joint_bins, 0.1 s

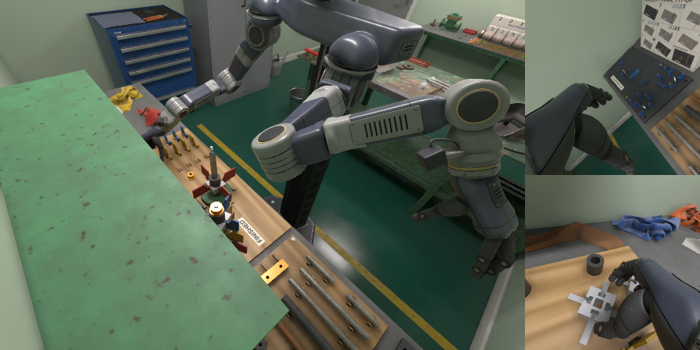R joints 60 35 -85 82 12 -47 72, 577 -225 68, 23 36 -91, 84 -54 0, 70, tips 15 4 125, 24 89 125, 6 89 125, -10 41 66, -21 40 59. L joints 28 86 57 105 -72 -93 -34, 179 620 423, 0 0 -100, 2 -100 0, 96, tips 15 12 123, 21 -106 124, 4 -106 125, -13 -107 122, -28 -104 102. Torso joints 731. Base. Camera 584 617 791, -38 -56 -74, -87 50 7

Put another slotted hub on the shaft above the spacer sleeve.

124 127 130 123 126 132 130 172 128 131 128 128 124 128 128 124 128 128 128 128 128 128 128 128 128 128 128 128 128 128 255 128 128 128 128 128 128 128 128 128 128 128 128 128 128 128 128 128 128 128
